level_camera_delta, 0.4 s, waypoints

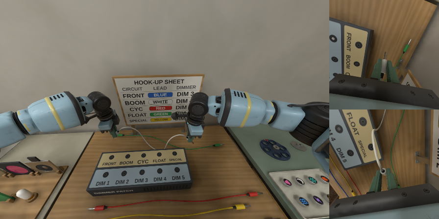R 123 436 348, -2 100 6, -3 -6 100, 15. L -263 452 390, 3 100 4, -11 -4 99, 15. Base. Camera 601, 0 60 80, 100 0 0

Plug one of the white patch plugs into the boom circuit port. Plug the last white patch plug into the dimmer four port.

R435491448497507532485 L532488457503493468485 B500500500
